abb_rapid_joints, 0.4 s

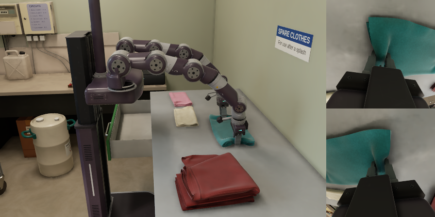R joints 4 89 2 43 19 44 -17, 612 -178 818, 8 22 -97, -1 -97 -22, 26. L joints -4 94 -8 49 19 42 -10, 614 100 818, 8 -22 -97, -2 -97 22, 28. Torso joints 810. Base. Camera 192 -1446 1534, 4 92 -38, 100 -5 -2
T_ROB_R: MoveAbsJ [4.1,88.9,2.0,43.2,19.3,43.8,-16.9], vmax, fine, tool0;
T_ROB_R: g_MoveTo 25.8;
T_ROB_L: MoveAbsJ [-4.2,93.8,-8.2,48.9,19.1,41.6,-10.2], vmax, fine, tool0;
T_ROB_L: g_MoveTo 28.4;
Set_torso [810.5];
Set_base [0.0,0.0,0.0];

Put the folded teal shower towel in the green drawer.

T_ROB_R: MoveAbsJ [4.3,89.0,2.2,43.3,19.9,43.2,-17.6], vmax, fine, tool0;
T_ROB_R: g_MoveTo 12.3;
T_ROB_L: MoveAbsJ [-4.1,94.7,-8.5,47.7,19.1,42.3,-10.0], vmax, fine, tool0;
T_ROB_L: g_MoveTo 16.8;
